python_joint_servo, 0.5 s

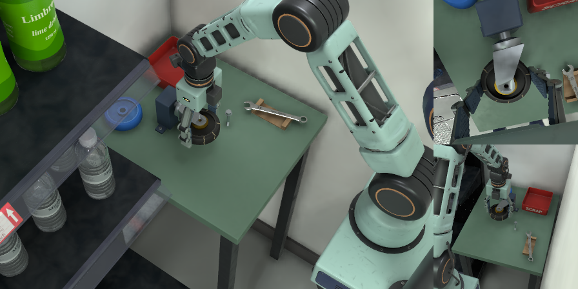R joints -1 36 -8 106 6 39 -10, 511 -43 79, 0 -1 -100, 0 -100 1, 96. Torso joints 418. Camera 5 673 1287, 30 -47 -83, -83 -56 2
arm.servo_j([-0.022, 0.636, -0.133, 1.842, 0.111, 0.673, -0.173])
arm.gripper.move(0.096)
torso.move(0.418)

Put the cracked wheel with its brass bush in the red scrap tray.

arm.servo_j([-0.020, 0.597, -0.133, 1.919, 0.111, 0.635, -0.179])
arm.gripper.move(0.087)
